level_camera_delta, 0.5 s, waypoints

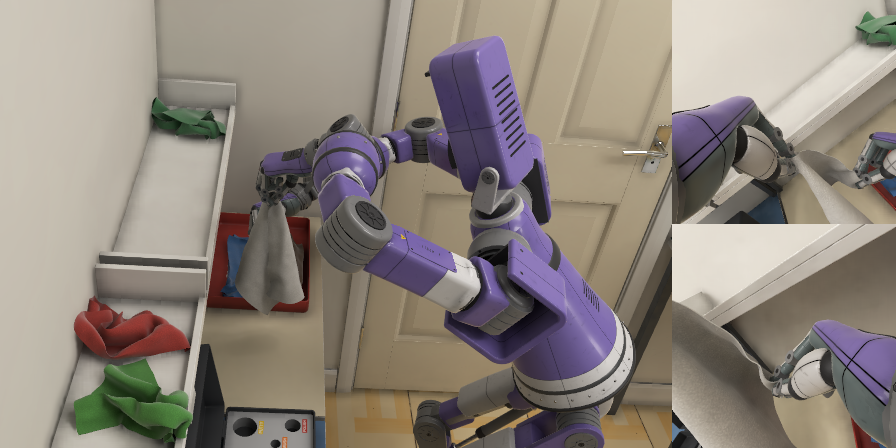R -61 1073 1368, -8 42 -90, -100 0 9, 0, tips 16 42 126, 25 50 126, 3 45 124, -10 43 56. L -44 901 1300, -20 98 4, 97 21 -12, 0, tips 15 -39 125, 25 -47 125, 3 -45 125, -10 -43 56. Base. Camera 1305, 6 59 80, 100 -9 0

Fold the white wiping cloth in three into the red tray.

R501477531520502500500t501522492i496490496m502493496r500500500 L499500522502502499500t502480493i496508497m502506496r500501501 B500500500
